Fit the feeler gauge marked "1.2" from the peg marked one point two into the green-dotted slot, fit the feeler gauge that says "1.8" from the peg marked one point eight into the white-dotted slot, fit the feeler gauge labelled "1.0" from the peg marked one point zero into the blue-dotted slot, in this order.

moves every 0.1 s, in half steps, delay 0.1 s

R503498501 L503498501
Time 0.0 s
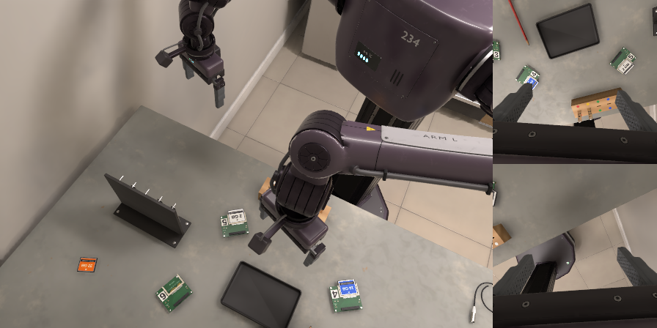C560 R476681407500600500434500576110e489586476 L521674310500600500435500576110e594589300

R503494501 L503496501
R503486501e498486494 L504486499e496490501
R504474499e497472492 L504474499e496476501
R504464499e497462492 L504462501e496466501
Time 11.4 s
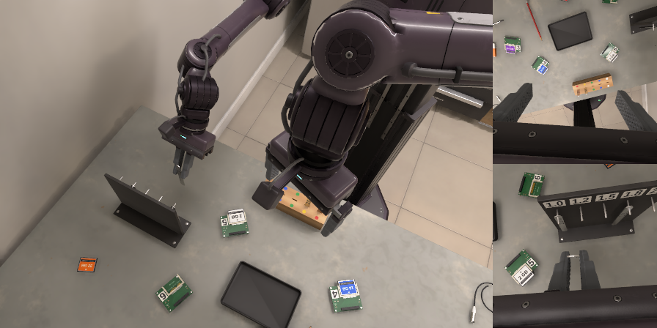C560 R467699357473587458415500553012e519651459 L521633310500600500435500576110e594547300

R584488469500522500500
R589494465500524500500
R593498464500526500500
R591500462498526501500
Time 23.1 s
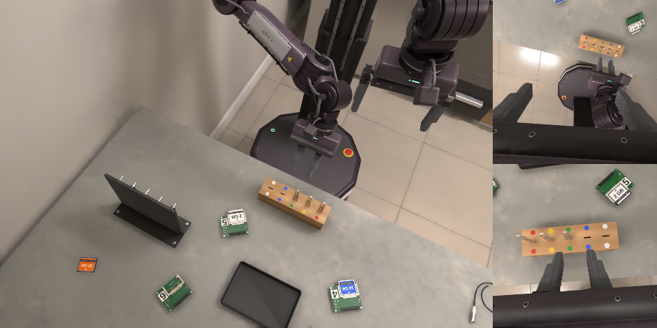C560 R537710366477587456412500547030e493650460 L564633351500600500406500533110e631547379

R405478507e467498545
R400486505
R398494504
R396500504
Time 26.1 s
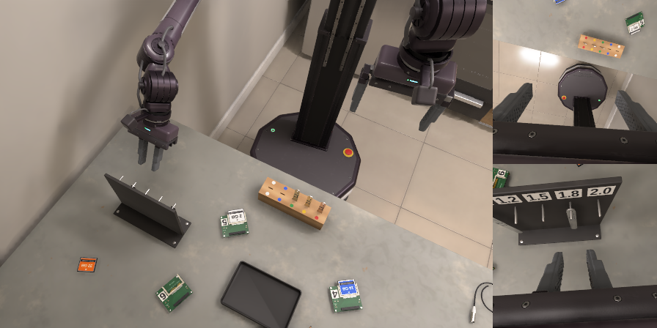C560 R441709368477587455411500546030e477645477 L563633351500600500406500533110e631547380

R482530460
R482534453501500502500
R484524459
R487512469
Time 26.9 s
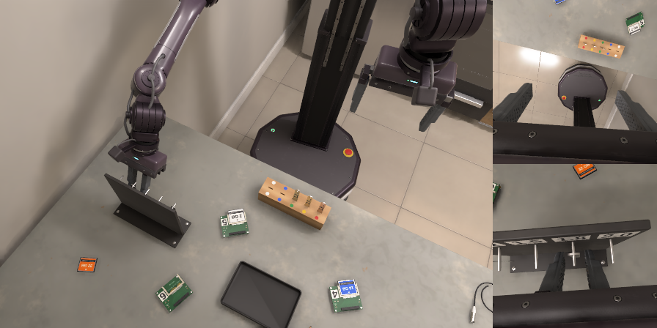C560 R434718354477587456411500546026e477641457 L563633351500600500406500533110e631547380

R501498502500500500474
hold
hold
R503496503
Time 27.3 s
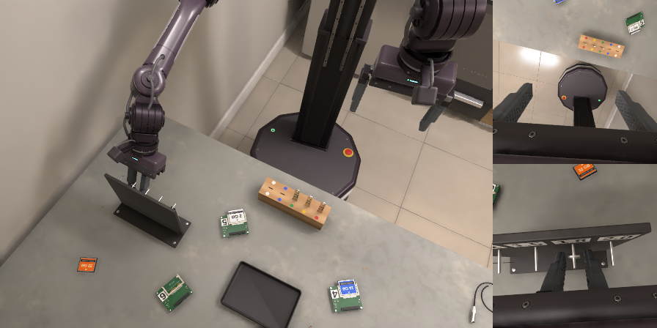C560 R434718353477587456411500546013e477640457 L563633351500600500406500533110e631547380

hold
hold
hold
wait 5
R507496508
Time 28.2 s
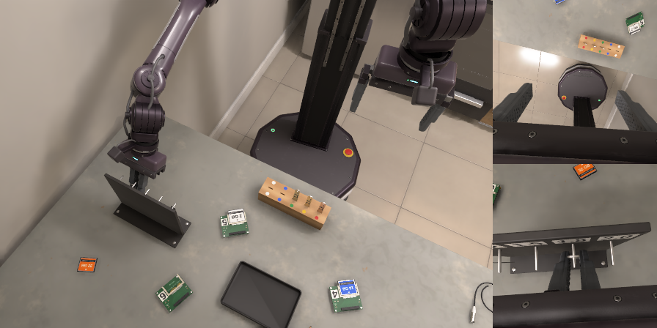C560 R434718353477587456411500546012e477641457 L563633351500600500406500533110e631547380

R512496515
R515496525
R519492530
R520478533
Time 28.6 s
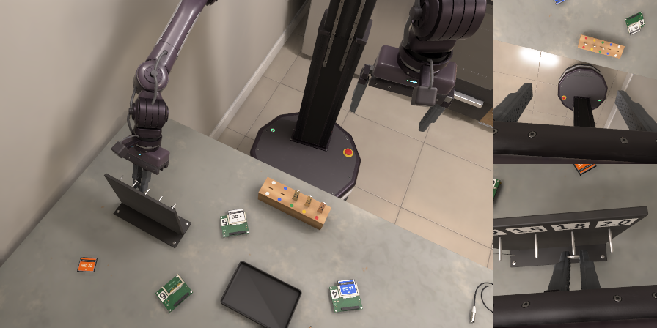C560 R436717358477587456411500546012e477643464 L563633351500600500406500533110e631547380

R521462537e492506545
R524444540
R531434540
R543438534
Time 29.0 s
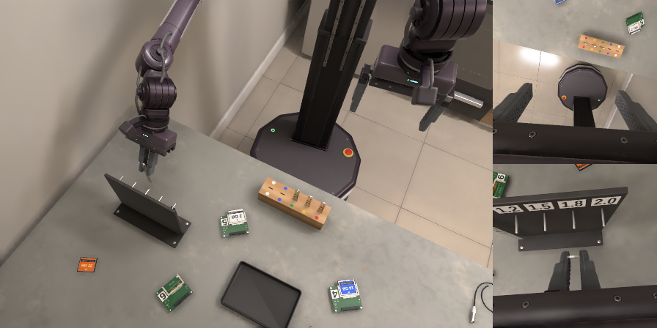C560 R441708365477586456411500546012e476644473 L563633351500600500406500533110e631547380

R557448529
R574464523
R587480519
R598492515
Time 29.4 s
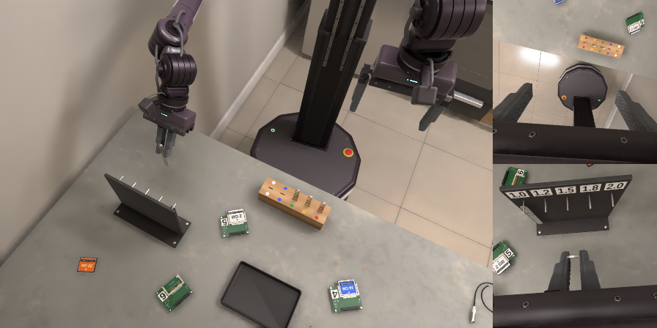C560 R457698372477587456411500546012e481648483 L563633351500600500406500533110e631547380

R604496513
R604498513
R604498513
R605498515
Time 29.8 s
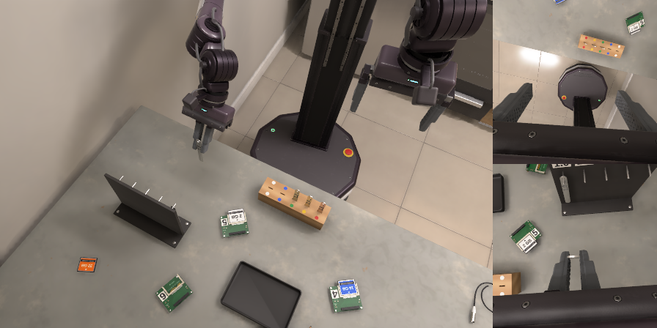C560 R480697374477587456411500546012e483649488 L564633351500600500406500533110e631547379

R602498513
R601498512
R604498513
R602500513
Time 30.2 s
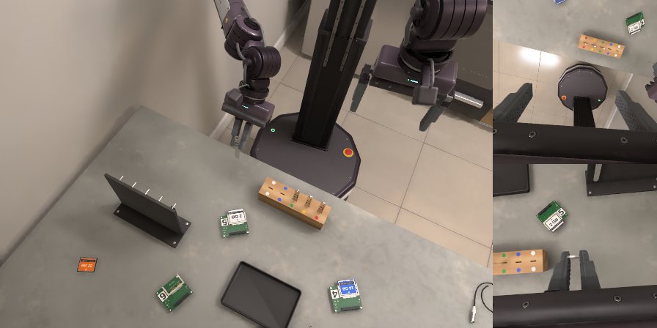C560 R500697377476587456411500546012e481648486 L564633351500600500406500533110e631547379

R602500513
R599498512
R591498513500500500500
R569500510
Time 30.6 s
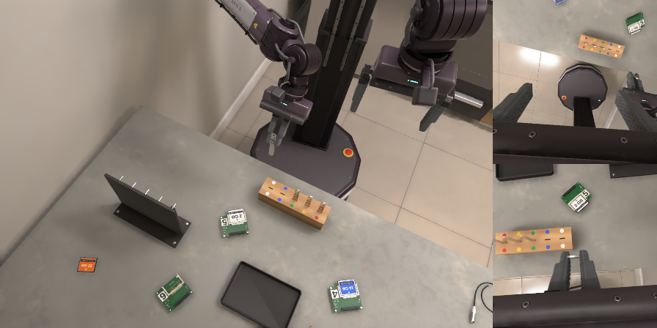C560 R524697380476587456412500547012e479646473 L564633351500600500406500533110e631547379

R542500507
R521498505
hold
hold
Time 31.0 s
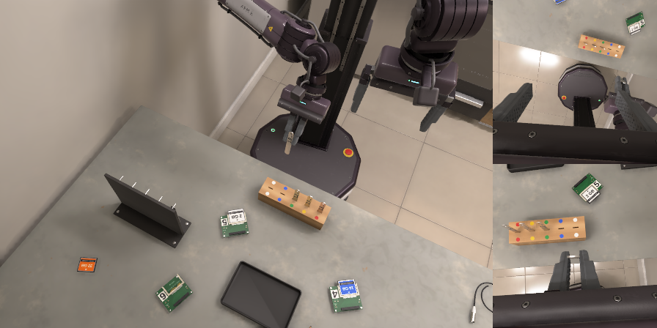C560 R530697380476587456412499547012e480646470 L564633351500600500406500533110e631547379

hold
R501500502
hold
R501500502
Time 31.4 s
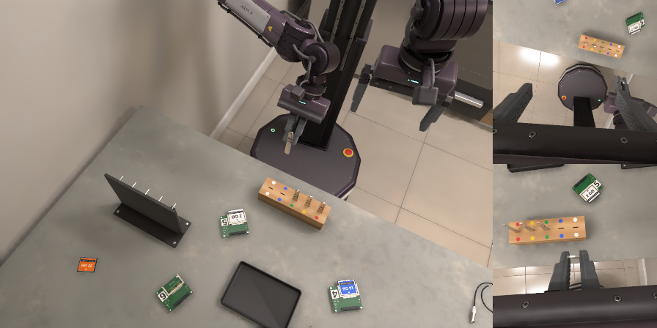C560 R530697380477587456411500547012e480646470 L564633351500600500406500533110e631547379

hold
R499500503
hold
R501500502
hold
R498502494
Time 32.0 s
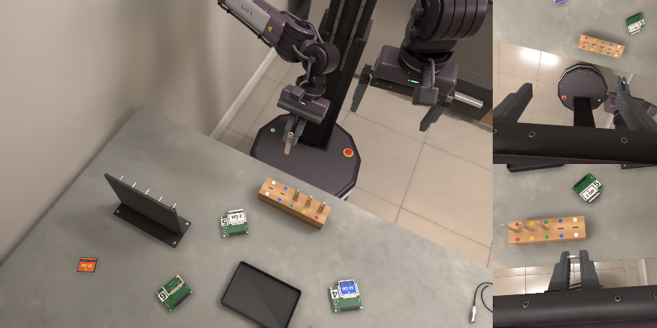C560 R530698380476587456411500546012e480646470 L564633351500600500406500533110e631547379

R490510484
R481522470
R474532456
R470538449e518504479
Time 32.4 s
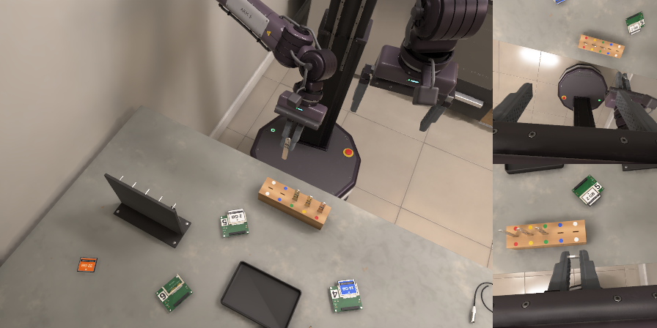C560 R527701376476587456412499547012e481647469 L564633351500600500406500533110e631547379

R470538449
R476534460
R487534479
R493528492
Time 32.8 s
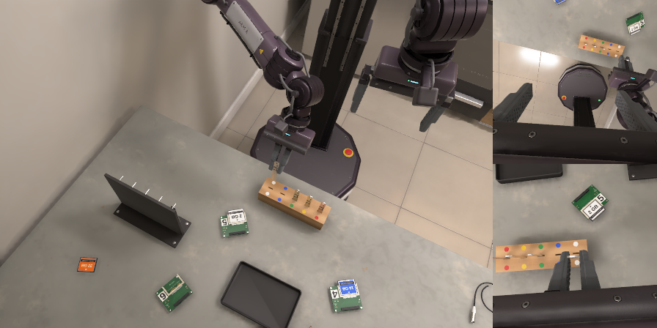C560 R521710364476587456412499547012e485648464 L564633351500600500406500533110e631547379

R499520498
R501514502
R501512504
R501508502
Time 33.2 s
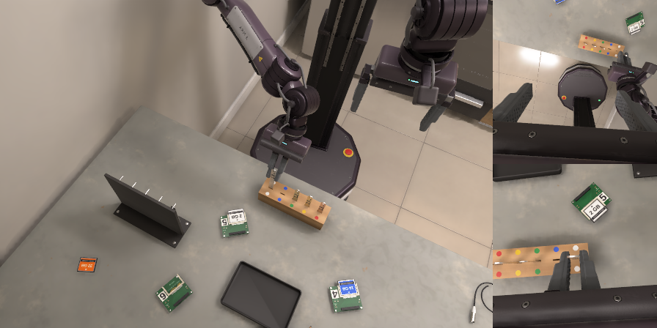C560 R520715364476587456411499547012e486648463 L564633351500600500406500533110e631547379

R501506502
R501504502
hold
hold
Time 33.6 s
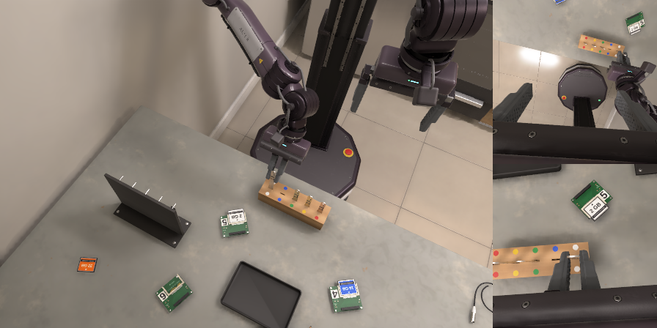C560 R520717364476587456411500547012e486648463 L564633351500600500406500533110e631547379

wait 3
R499498504
hold
R499498503
hold
R501498502
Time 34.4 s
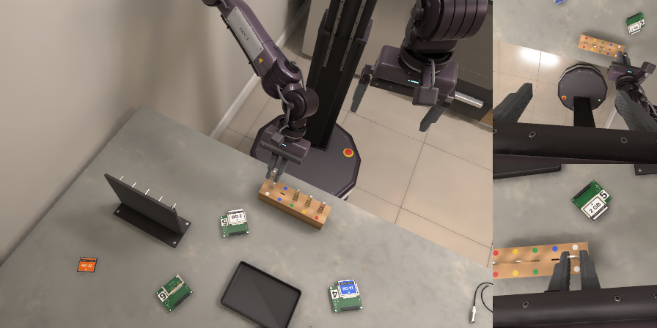C560 R520716364476587456411500546012e486648463 L564633351500600500406500533110e631547379

R501502502
R501508502
R501516502
R501526502
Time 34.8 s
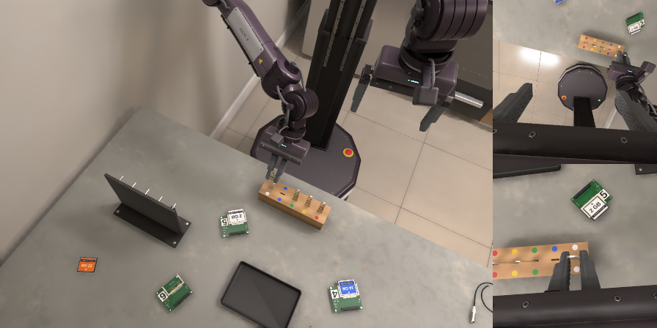C560 R520718364477587456411500547012e486648463 L564633351500600500406500533110e631547379

R501528502
R501524502
R499518503
R501514502
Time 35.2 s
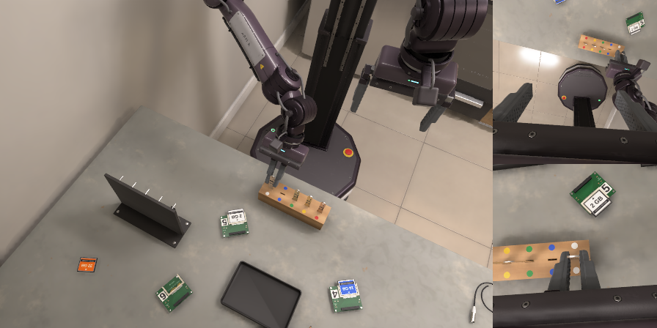C560 R520723364476587456412499547012e488648462 L564633351500600500406500533110e631547379

R501508502
hold
hold
hold
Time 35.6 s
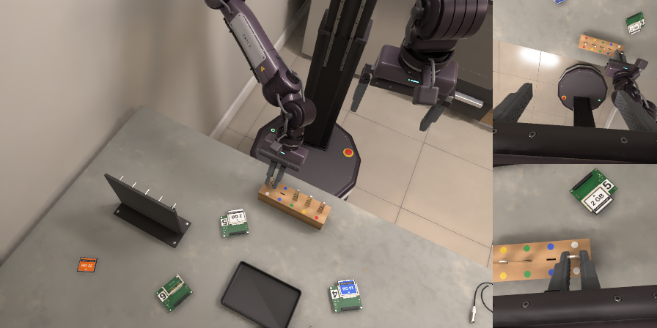C560 R520725364476587456412500547012e488648461 L564633352500600500406500533110e631547379

R499500503
R499498503500500500510
hold
hold
hold
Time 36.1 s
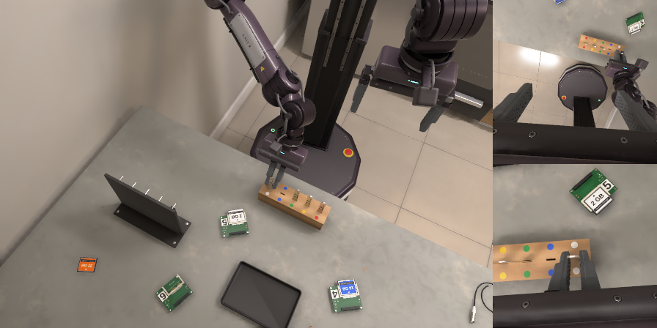C560 R520725364476587456411500547012e488648461 L564633351500600500406500533110e631547379

hold
hold
R501498504
R505494509
R507488514500500500508
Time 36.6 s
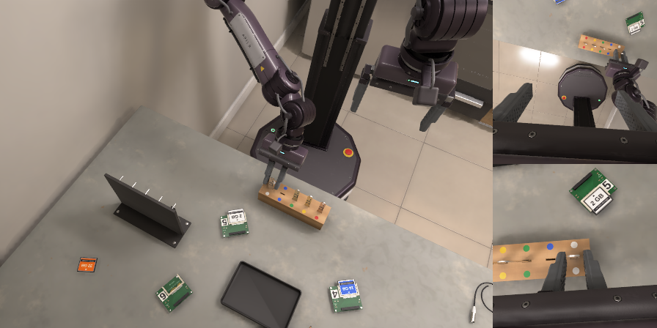C560 R520725364476587456411500547022e488648461 L564633351500600500406500533110e631547379

R512478521
R516468528
R516458533
R512452530
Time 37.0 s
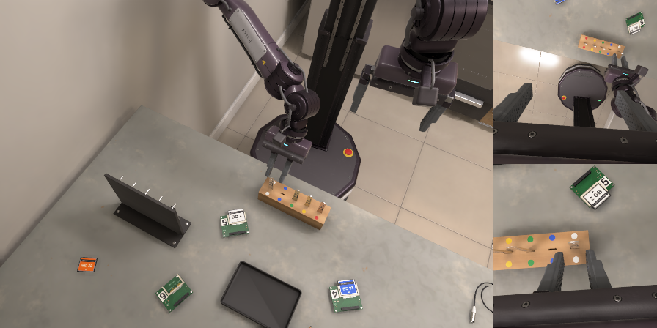C560 R523721368477587456411500546030e486648464 L564633351500600500406500533110e631547379

R496456520
R476464510
R449476494e488496519
R428486482e491498518
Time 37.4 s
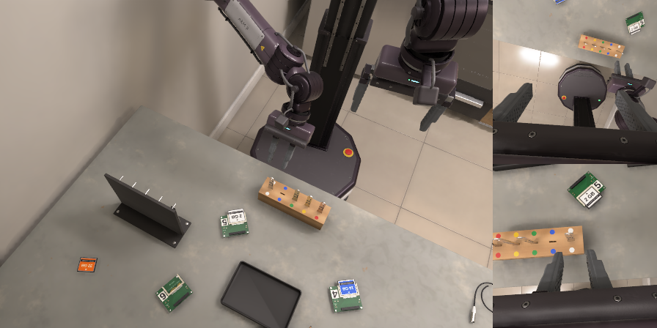C560 R520711372477587456411500546030e481647470 L564633351500600500406500533110e631547379

R415492474e497502516
R407496471e499502509
R404496467e498498501
R404496467e497496492
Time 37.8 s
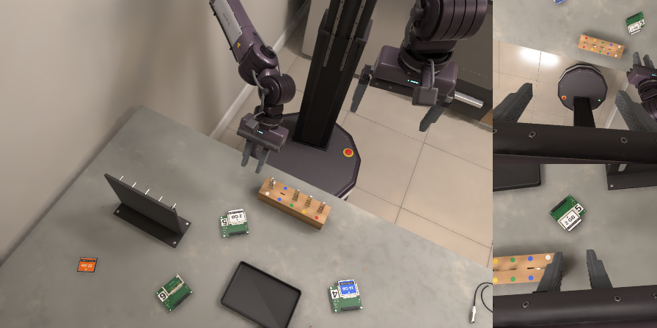C560 R503709367476587456411500547030e480647473 L564633351500600500406500533110e631547379

R405496469e495494485
R405496469e492492477
R409494470
R419496473
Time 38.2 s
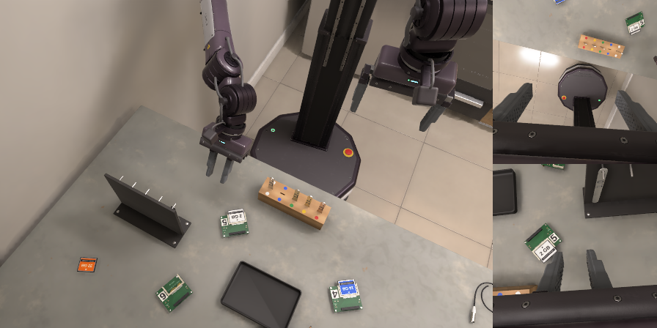C560 R479709358477587456411500547030e478645469 L564633351500600500406500533110e631547379

R440496480
R464496489
R484496497
hold
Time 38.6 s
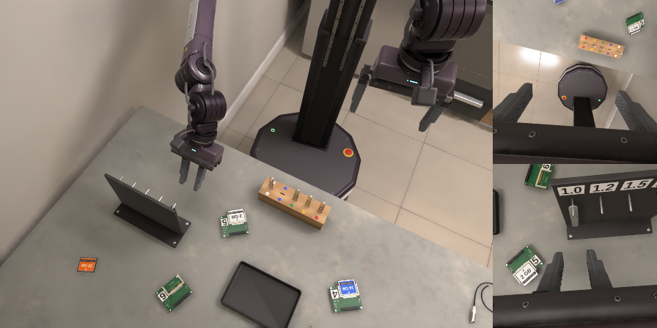C560 R468709354477587456411500546030e477644467 L563633351500600500406500533110e631547379

hold
hold
hold
hold
R494510487500500500496
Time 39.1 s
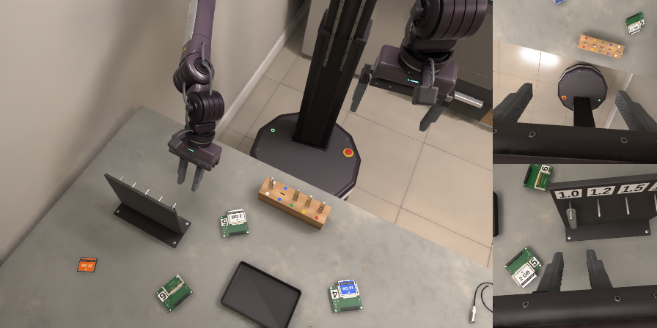C560 R467709354476587456411500546030e477644466 L563633351500600500406500533110e631547379

R486522473
R482530460
R478534455498502501500
R480526460
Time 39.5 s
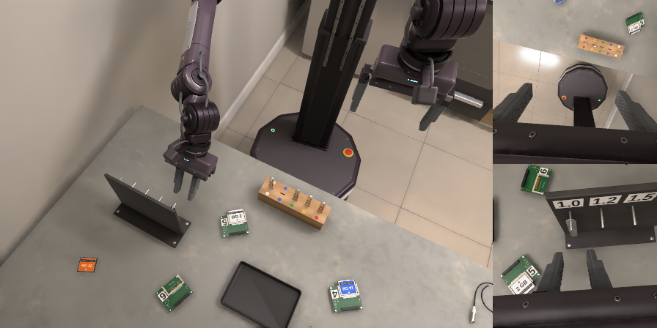C560 R463714347477587456412500547026e480642456 L563633351500600500406500533110e631547379

R485514469
R491504480
R494500489
hold
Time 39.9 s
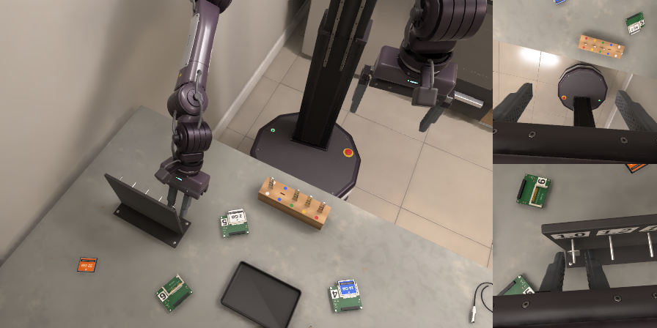C560 R460718340476586456412500547026e482640450 L563633351500600500406500533110e631547380

hold
hold
R501498502500500500474
hold
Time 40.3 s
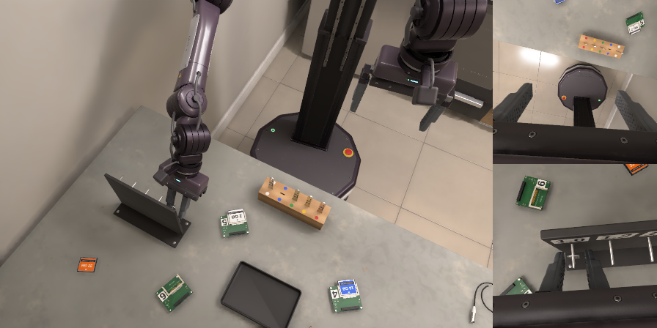C560 R459718340476586456412500547026e482639449 L563633351500600500406500533110e631547380

hold
hold
hold
hold
hold
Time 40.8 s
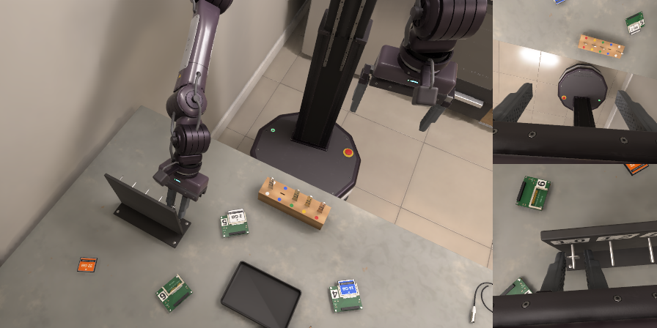C560 R459718339476586456412500547016e482639448 L564633351500600500406500533110e631547380

hold
hold
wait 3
R505498509
R510498516
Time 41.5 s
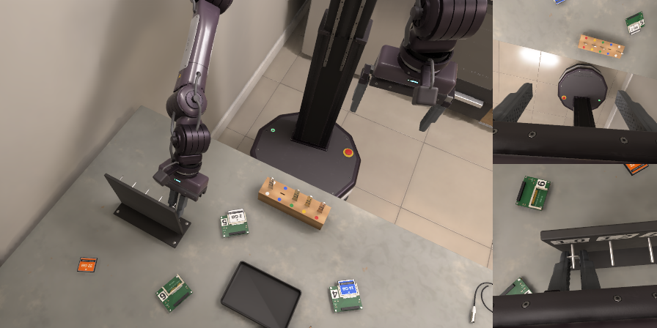C560 R460718340476586456412500547012e482639449 L564633351500600500406500533110e631547380

R513496525
R517492530
R518478534
R521462537
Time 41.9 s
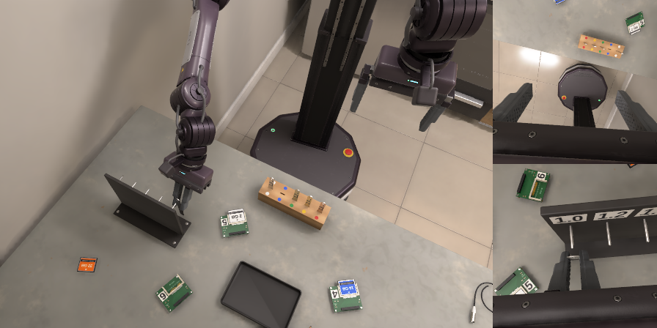C560 R463716346476586456412500547012e480642457 L563633351500600500406500533110e631547380

R524444540e483504542
R531430540
R543434538
R555446538
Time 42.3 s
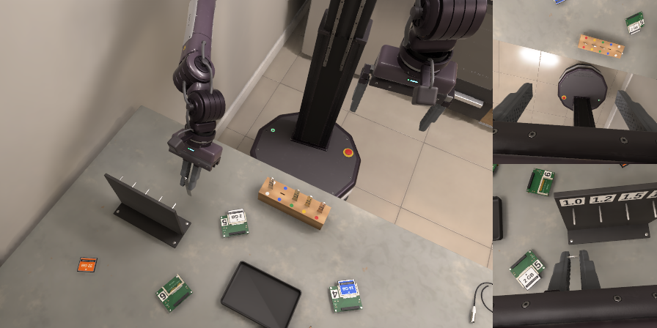C560 R470702355476586455412500547012e477644468 L563633352500600500406500533110e631547379

R571460535
R585472532
R595482529
R599488529
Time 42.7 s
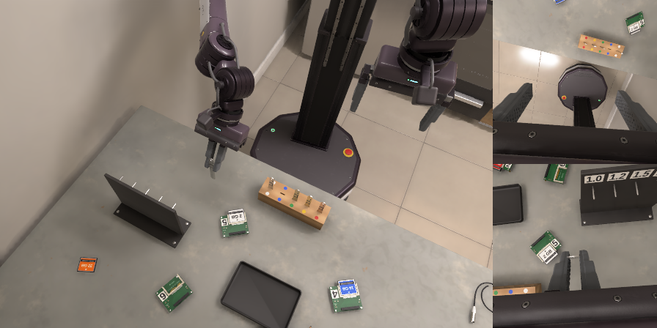C560 R488696362476586456412500547012e481647473 L564633351500600500406500533110e631547379

R601490529
R599490529
R596494528
R595498529
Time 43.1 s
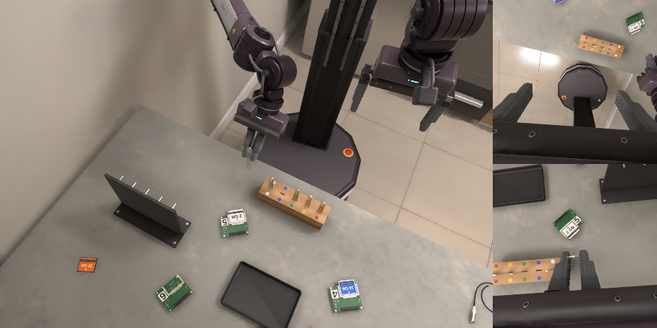C560 R507694368476586456412500547012e482648474 L564633351500600500406500533110e631547379

R592502528
R587506525
R581510525
R571514522
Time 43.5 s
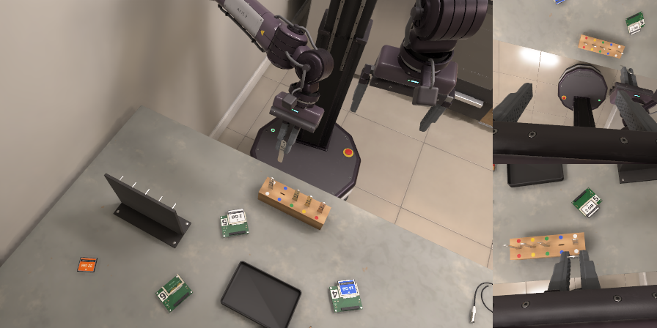C560 R527695373476586456412500547012e482647468 L564633351500600500406500533110e631547379

R552510516
R532506512
R515502507
hold
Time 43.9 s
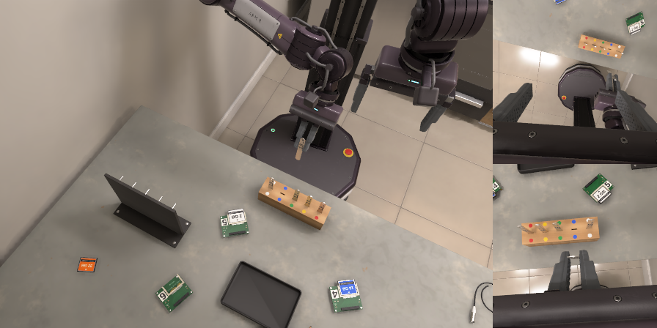C560 R537698376476586456412500547012e484646462 L564633351500600500406500533110e631547379

hold
hold
R492508490
R485518475
R478528461
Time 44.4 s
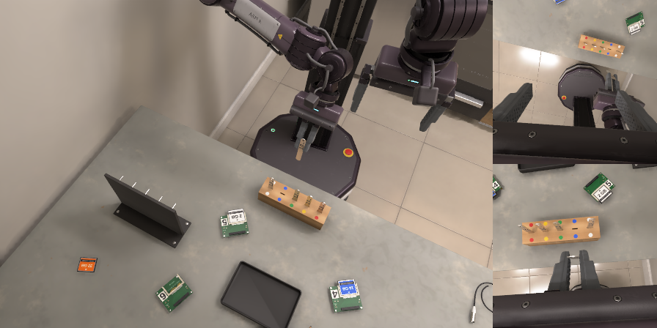C560 R536698375476586456412500547012e484646462 L564633351500600500406500533110e631547379

R472536450499500498500e510498475
R472538448e509496471
R474536454
R483534470
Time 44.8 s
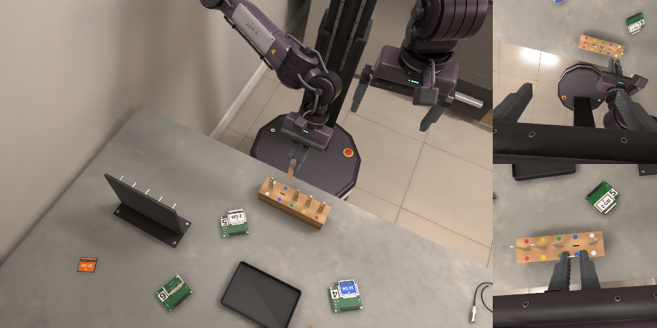C560 R531706364476587456412500548012e486646457 L564633351500600500406500533110e631547379

R488530485
R495524498
R501516502
R501512502
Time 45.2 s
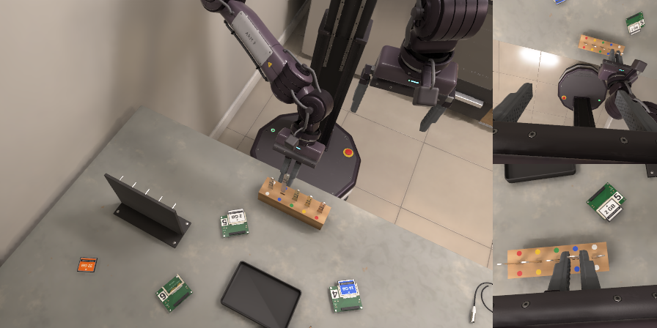C560 R528714360477587456412500547012e488646454 L564633351500600500406500533110e631547380

R500510500
R501508502
R501506504
hold
